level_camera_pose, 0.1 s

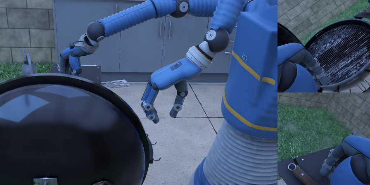R -296 676 1460, -8 99 -7, -66 0 75, 61, tips 27 30 198, 37 118 200, 7 118 200, -22 119 194. L 120 581 1037, 0 100 0, 100 0 10, 43, tips 26 -40 198, 37 -110 200, 7 -110 199, -22 -110 194. Camera 1469, 2 44 90, 100 -5 0
R426669615492599493434500575061t500500500i500500500m500500500r500500500 L530645509500600500600500510043t500500500i500500500m500500500r500500500

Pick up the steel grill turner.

R426671615492599493434500575054t500504500i500495500m500495500r500495500 L530645509500600500600500510044i501500500
